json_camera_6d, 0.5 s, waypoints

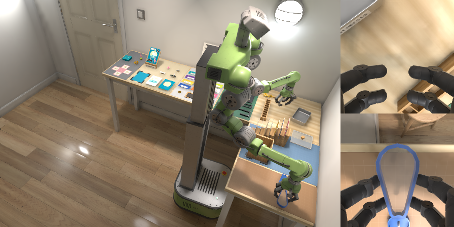R 625 452 1372, -3 74 67, -91 -30 29, 43, tips 18 -28 146, 18 31 146, -18 23 146, -18 -21 146. L 862 -72 1926, -4 74 67, -96 17 -24, 26, tips 18 21 131, 18 -21 131, -18 -21 131, -18 21 131. Base. Camera 1301, 3 -74 -68
{"right": {"position": [0.625, 0.452, 1.372], "rotation": [-0.415, 0.606, -0.678, -0.909, -0.298, 0.290], "gripper": 0.043, "thumb": [0.018, -0.028, 0.146], "index": [0.018, 0.031, 0.146], "middle": [-0.018, 0.023, 0.146], "ring": [-0.018, -0.021, 0.146]}, "left": {"position": [0.862, -0.072, 1.926], "rotation": [0.286, 0.653, -0.702, -0.958, 0.166, -0.235], "gripper": 0.026, "thumb": [0.018, 0.021, 0.131], "index": [0.018, -0.021, 0.131], "middle": [-0.018, -0.021, 0.131], "ring": [-0.018, 0.021, 0.131]}, "base": [0.000, 0.000, 0.000]}

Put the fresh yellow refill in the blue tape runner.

{"right": {"position": [0.625, 0.452, 1.372], "rotation": [-0.415, 0.606, -0.679, -0.909, -0.298, 0.290], "gripper": 0.029, "thumb": [0.018, 0.003, 0.132], "index": [0.018, -0.015, 0.124], "middle": [-0.018, -0.021, 0.121], "ring": [-0.018, 0.020, 0.124]}, "left": {"position": [0.859, -0.138, 2.033], "rotation": [0.856, 0.368, -0.363, -0.516, 0.568, -0.641], "gripper": 0.027, "thumb": [0.018, 0.021, 0.131], "index": [0.018, -0.021, 0.131], "middle": [-0.018, -0.021, 0.131], "ring": [-0.018, 0.021, 0.131]}, "base": [0.000, 0.000, 0.000]}
